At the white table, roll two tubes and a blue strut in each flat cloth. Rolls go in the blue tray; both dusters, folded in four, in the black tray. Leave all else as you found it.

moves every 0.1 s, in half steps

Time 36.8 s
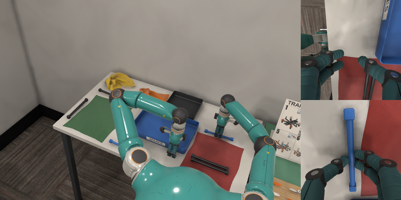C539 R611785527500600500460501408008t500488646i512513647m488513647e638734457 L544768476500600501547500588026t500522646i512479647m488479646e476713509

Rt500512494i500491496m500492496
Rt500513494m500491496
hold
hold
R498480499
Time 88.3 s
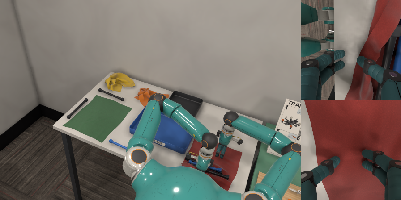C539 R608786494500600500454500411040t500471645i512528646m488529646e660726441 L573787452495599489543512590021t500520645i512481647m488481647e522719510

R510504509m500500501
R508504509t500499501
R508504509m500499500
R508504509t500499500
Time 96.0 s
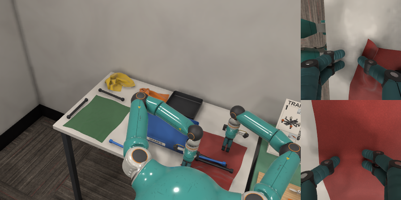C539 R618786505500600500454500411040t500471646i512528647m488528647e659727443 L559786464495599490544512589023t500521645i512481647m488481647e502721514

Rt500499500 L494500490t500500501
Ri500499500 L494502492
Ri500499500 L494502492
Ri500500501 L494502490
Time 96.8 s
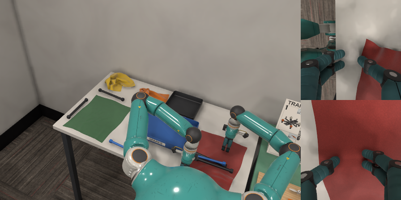C539 R618786505500600500454500411040t500471645i512528646m488528646e659727443 L556786460494599489544512589022t500521646i512481647m488481647e502721514

hold
hold
hold
R501486498t500505500i500495500m500495500 L500492500t500502499i500498500m500498500
R499468498 L499480502
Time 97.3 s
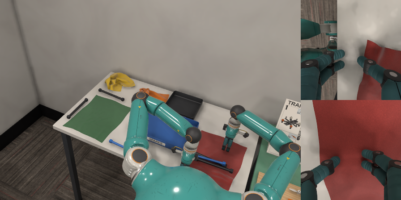C539 R618785505500600500454500411039t500471646i512528646m488527647e659727442 L556786459494599489544512589022t500521646i512481647m488481647e502721514

R493456490500498500500t500505500m500495500 L499470504
R486458477t500501500i500499500m500499500 L498466508501498498500t500501500
R475464456500498500500t500510497i500493498m500493498 L496466513503498497500
R466472438t500502500i500497500m500498500 L497468518507500498500
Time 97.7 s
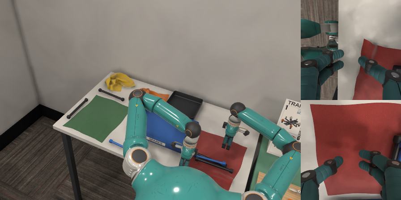C539 R614776498500600500456500410024t500480644i512521646m488521646e660723440 L556778462496599491543510590026t500522645i512479647m488479647e499717513

R462482429500498500500t500506498i500496499m500495499 L495472524509500498500
R461490424t500497501i500501501m500501501e514482479 L495474532507500496500
R462500429e511486484 L493478540507500496500
R464506438e507496491 L492482543507500496500
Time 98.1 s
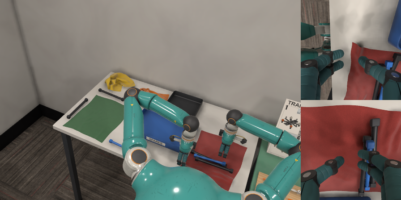C539 R607774484500600501456501410024t500479645i512521646m488520646e664720436 L555773468498600496543504590026t500522645i512479647m488479647e493714512

R471512450e506500493 L495488538507500498500
R481512463 L496494530504500499500
R491508481 L498498516
L498498506
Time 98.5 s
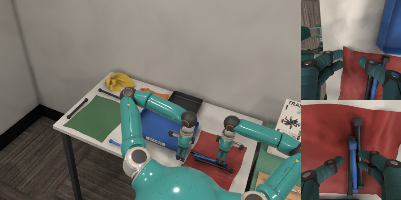C539 R602776476500600500456500410026t500478645i512521646m488520646e665720435 L554771474500600499544501590026t500522645i512479647m488479647e488713511

hold
R500500500
Rt500502500i500498500m500499500
R498504499t500503499m500497499
R496510501t500502500m500499500
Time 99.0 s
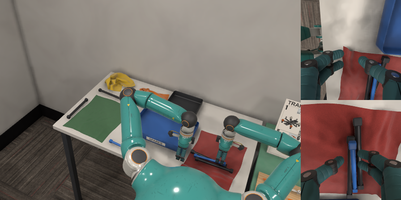C539 R602776476500600500456500410023t500479645i512520646m488520646e665720435 L554771474500600499544501590026t500522645i512479647m488479647e488713511

R496512501t500503499i500497499m500497499
R496512501t500500501i500499500m500500501
R496512501t500502500i500498500m500498500
R496512501t500499501i500501501m500501501
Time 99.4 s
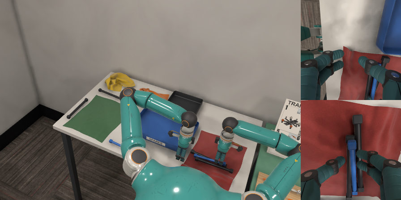C539 R601779476500600500456500410020t500481645i512518646m488518646e664721436 L554771474500600499544501590026t500522645i512479647m488479647e488713511

R496510499m500501500
R496510499
R496510501
R498508499
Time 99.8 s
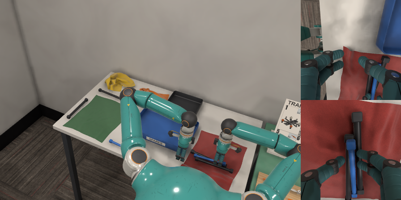C539 R600781476500600500456500410021t500480645i512519647m488519647e664723437 L554771474500600499544501590026t500522645i512479647m488479647e488713511

R500504500
R502502501
R500504500
R500504500
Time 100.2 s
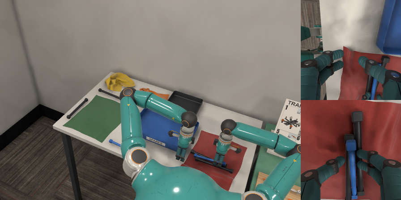C539 R600782476500600500456500410021t500480645i512519647m488519647e664723437 L554771474500600499544501590026t500522645i512479647m488479647e488713511

R500500500
Ri500501500
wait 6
R500498500
hold
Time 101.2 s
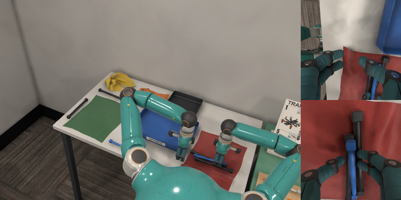C539 R600782476500600500456500410022t500480645i512519647m488519646e664723437 L554772474500600499544501590026t500522645i512479647m488479647e488713511

hold
hold
Rt500505500i500495500m500495500
hold
Rt500505500i500495500
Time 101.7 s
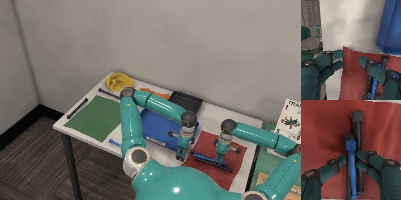C539 R600782476500600500456500410015t500484645i512516647m488516647e664723437 L554772474500600499544501590026t500522645i512479647m488479647e488713511

Rt500505500i500495500m500495500
Rt500505500i500495500m500495500
Rt500505500i500495500m500495500
Rt500502499i500498499m500498499
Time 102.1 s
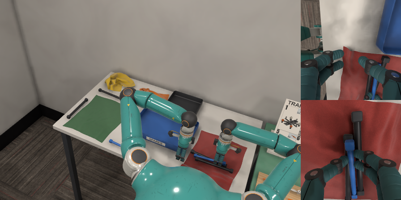C539 R600782476500600500456500410008t500487646i512513647m488513647e664723437 L554771474500600499544501590026t500522645i512479647m488479647e488713511

Rt500507496i500494497m500495497
Rt500512494i500491496m500492496
Rt500513494i500490496m500491496
hold
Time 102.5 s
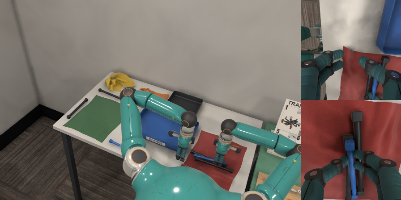C539 R600782476500600500456500410006t500489645i512512647m488512646e664723437 L554772474500600499544501590026t500522645i512479647m488479647e488713511

Rm500491497
hold
hold
R500492500
R500482500
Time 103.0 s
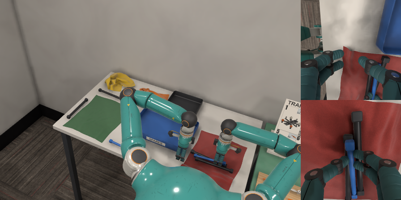C539 R600781476500600500456500410006t500489645i512512647m488512646e664723437 L554772474500600499544501590026t500522645i512479647m488479647e488713511

R499476502
R500478500
R500478500
R502480501t500505498i500495498m500495498
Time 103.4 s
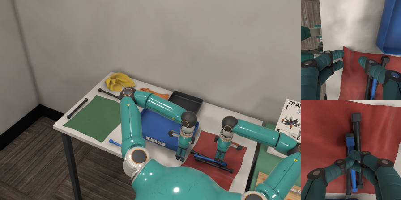C539 R600776476500600500456500410000t500497641i512505644m488506644e663721437 L554772474500600499544501590026t500522645i512479647m488479647e488713511

R499486502t500495504i500502502m500502502
R500496500t500497504i500500502m500500502
R500500500t500498503
R500500500i500498501m500497501
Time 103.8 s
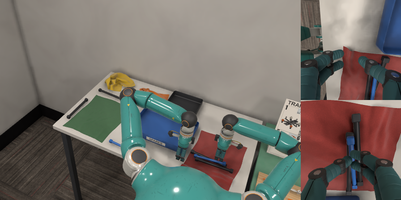C539 R600775476500600500456500410000t500494645i512506646m488506646e663720437 L554772474500600499544501590026t500522645i512479647m488479647e488713511

R505500497t500498501i500501501m500501501
R511500491t500491501i500509501m500509501
R521500485t500484500i500515500m500516500
R528502481500498500500t500484500i500515500m500516500
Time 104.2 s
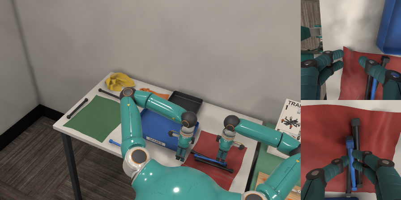C539 R602775475500600500456500410004t500489646i512510647m488510647e665720434 L554772474500600499544501590026t500522645i512479647m488479647e488713511

R531504478
R531504480500498500500m500505500
R528506481
R526508482
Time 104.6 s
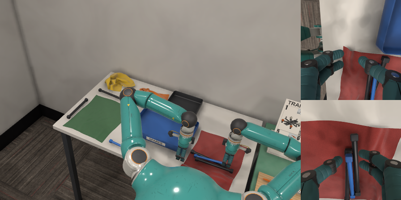C539 R609776470500600500458500409030t500476646i512522647m488523647e670721428 L554772474500600499544501590026t500522645i512479647m488479647e488713511

R524514482
R523522484
R518524487
R513520491
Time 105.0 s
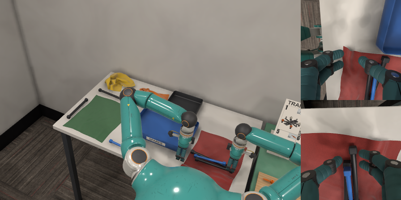C539 R614779467500600500458500409030t500476646i512522647m488523647e674723422 L554772474500600499544501590026t500522645i512479647m488479647e488713511

R506514493
hold
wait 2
Rt500501500m500499500
R499504502
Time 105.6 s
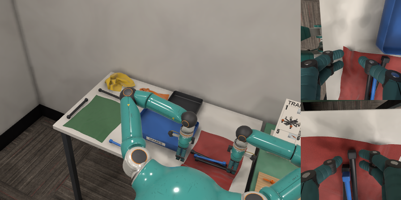C539 R615781466500600500458500409030t500476646i512522647m488523647e675724421 L554772474500600499544501590026t500522645i512479647m488479647e488713511

R499510502
R498512499
R498510499
R498510501
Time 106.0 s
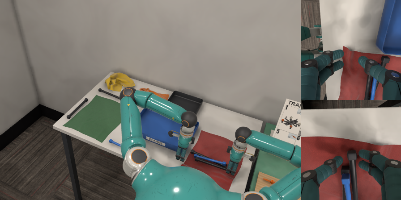C539 R614783466500600500458500409029t500476646i512522647m488522647e675725422 L554772474500600499544501590026t500522645i512479647m488479647e488713511

R498510501e499498502
R500508500
hold
R500504500
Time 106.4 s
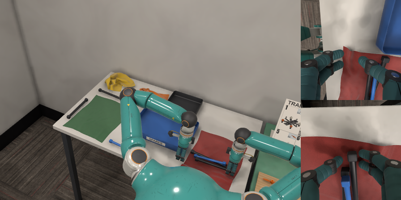C539 R614785466500600500458500409029t500476646i512522647m488522647e674725422 L554772474500600499544501590026t500522645i512479647m488479647e488713511

R500504500
R500504500
R500504500
R500504500
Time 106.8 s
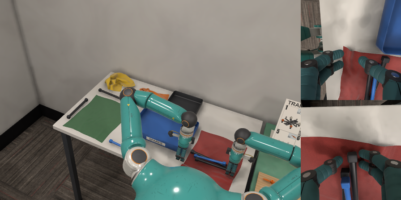C539 R614786466500600500458500409029t500476646i512522647m488522647e674725422 L554772474500600499544501590026t500522645i512479647m488479647e488713511

R500504500
R500500500
Ri500499500
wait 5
R500498500
hold
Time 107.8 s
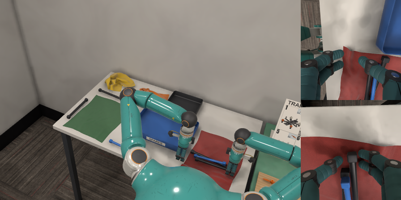C539 R614786466500600500458500409028t500477646i512522647m488522647e674725422 L554772474500600499544501590026t500522645i512479647m488479647e488713511

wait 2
Rt500506500i500494500m500494500
hold
Rt500506500i500494500m500494500
Rt500506500i500494500m500494500
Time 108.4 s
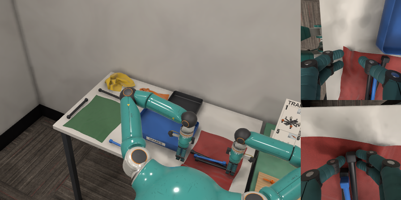C539 R614786466500600500458500409017t500482646i512516647m488517647e674725422 L554772474500600499544501590026t500522645i512479647m488479647e488713511

Rt500506500i500494500m500494500
Rt500501499i500499499m500494499
Rt500505498i500495498m500496498
Rt500512494i500491496m500492496
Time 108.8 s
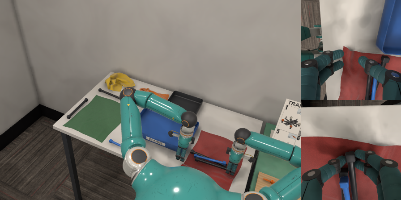C539 R614785466500600500458500409014t500483646i512515647m488513647e674725422 L554772474500600499544501590026t500522645i512479647m488479647e488713511

Rt500519492i500487495m500488495
Rt500519491i500486494m500487494
Rt500518492
hold
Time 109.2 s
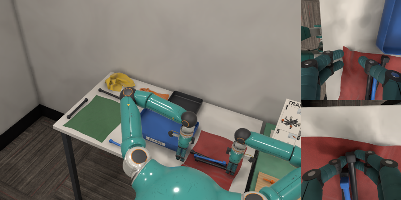C539 R614786466500600500458500409011t500485645i512514647m488513646e674725422 L554772474500600499544501590026t500522645i512479647m488479647e488713511

Rm500487495
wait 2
R499498498
R497496495
R498492493
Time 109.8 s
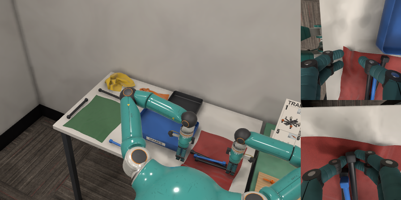C539 R614785466500600500458500409011t500485645i512514647m488513647e674725422 L554772474500600499544501590026t500522645i512479647m488479647e488713511

R496492491
R494492490
R494492490
R494494492
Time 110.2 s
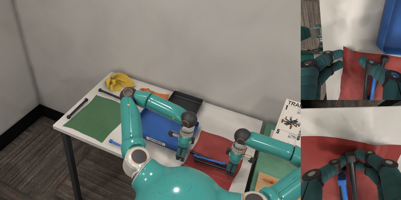C539 R613783464500600500458500409011t500485645i512514647m488513647e675724422 L554772474500600499544501590026t500522645i512479647m488479647e488713511

R492494491
R494496492
R496496493
hold
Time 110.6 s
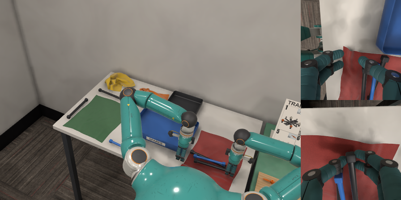C539 R612783462500600500458500409011t500485645i512514647m488513647e675723422 L554772474500600499544501590026t500522645i512479647m488479647e488713511

R498500499
hold
hold
R495500496
R487500494500502500500
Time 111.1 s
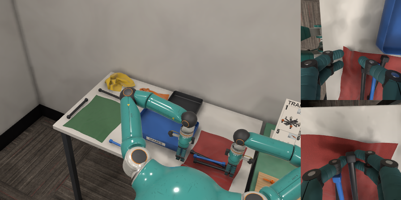C539 R611783462500600500458500409011t500485645i512514647m488513647e674723422 L554772474500600499544501590026t500522645i512479647m488479647e488713511

R479500492500506500500
R477502492500508500500
R480506490500506500500
R486508492500504500500
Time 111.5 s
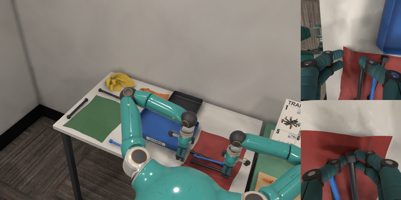C539 R606783460500600500453500412011t500485645i512514647m488513647e673724425 L554772474500600499544501590026t500522645i512479647m488479647e488713511

R491512495499504502500
R494512498
R498508499
hold
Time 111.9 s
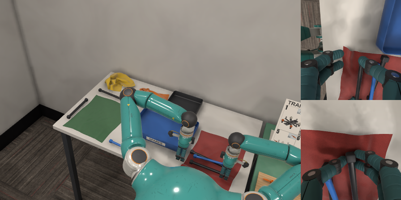C539 R605785459500600500452500412011t500485645i512514647m488513647e672725426 L554772474500600499544501590026t500522645i512479647m488479647e488713511

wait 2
Rt500515493i500488495m500489495
Rt500507497i500495498m500496498
Rt500497499i500503499m500504499
Rt500494500i500505500m500506500
Rt500493500i500505500m500506500
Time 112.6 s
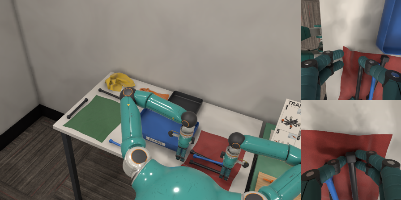C539 R605785459499600500452500412017t500483645i512517646m488516646e672725426 L554772474500600499544501590026t500522645i512479647m488479647e488713511

Rt500495501
Rt500498500m500502500
hold
Rt500501500
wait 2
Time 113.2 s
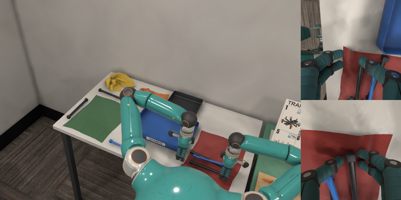C539 R606785459499600500452500412025t500479645i512520647m488520646e672725426 L554772474500600499544501590026t500522645i512479647m488479647e488713511

R498488499501500498500
R498476499
R498468501502498499500
R497468503502496499500
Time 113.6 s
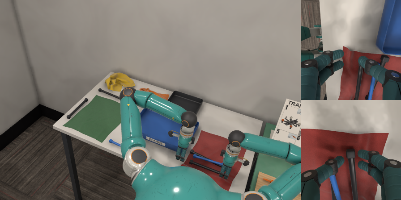C539 R605781459500600501452501412024t500479645i512520647m488520646e672723426 L554772474500600499544501590026t500522645i512479647m488479647e488713511

R492474514505496495500
R487482530510494494500
R484490543512494493500e480488527
R482494549514494494500e477488529
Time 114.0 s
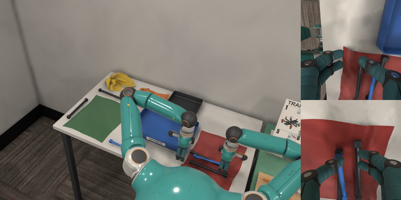C539 R603777465504600507456508410024t500479645i512520647m488520646e668720430 L554772474500600499544501590026t500522645i512479647m488479647e488713511

R481500546514496494500
R482504543514496494500
R485510531512496495500
R490512520509496496500
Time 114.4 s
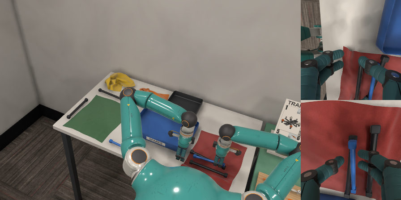C539 R599777474508598517460519410024t500479645i512520647m488520646e664720436 L554772474500600499544501590026t500522645i512479647m488479647e488713511

R495510509
hold
hold
hold
R500502500502502501500
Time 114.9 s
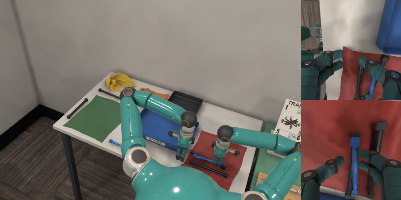C539 R599779475509598519461521410024t500479645i512520647m488520646e663720437 L554772474500600499544501590026t500522645i512479647m488479647e488713511

R498506499502506501500
R498508499
R498510499500502500500
R498510499500502500500
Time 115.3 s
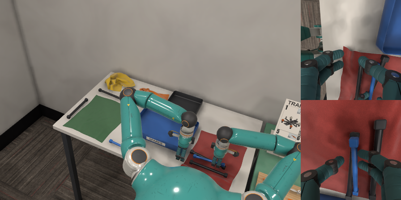C539 R598780475509598519458521412024t500479645i512520647m488520646e663721437 L554772474500600499544501590026t500522645i512479647m488479647e488713511

R498510499
R498510501
R496510501
R496508499
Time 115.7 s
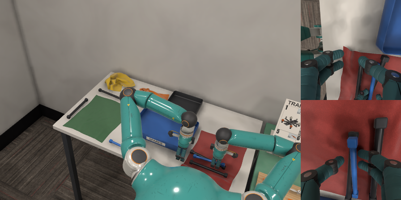C539 R598782475509598519458521412024t500479645i512520647m488520646e662722438 L554772474500600499544501590026t500522645i512479647m488479647e488713511

R499506498
R500504500
R502504501
hold
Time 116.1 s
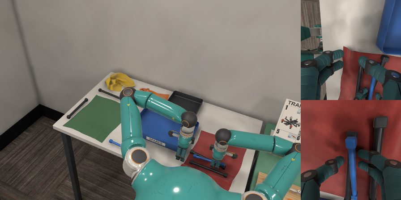C539 R598784475509598519458521412024t500479645i512520647m488520646e662723438 L554772474500600499544501590026t500522645i512479647m488479647e488713511

R500504500
hold
hold
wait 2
Rt500505500i500495500m500496500
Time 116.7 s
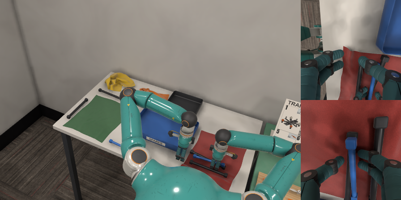C539 R598784475509598519458521412024t500479645i512520647m488520646e662723439 L554772474500600499544501590026t500522645i512479647m488479647e488713511

hold
Ri500495500m500496500
Rt500505500i500495500m500496500
Ri500495500m500496500
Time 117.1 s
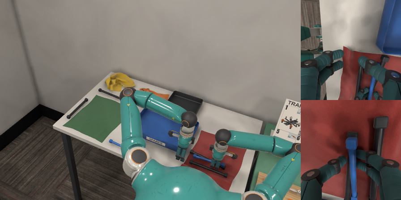C539 R598784475509598519458521412015t500484645i512516647m488517646e662723439 L554772474500600499544501590026t500522645i512479647m488479647e488713511

Rt500505500i500495500m500496500
Rt500505500i500495500m500495500
Rt500499500i500499500m500495500
Rt500503498i500496498m500498499
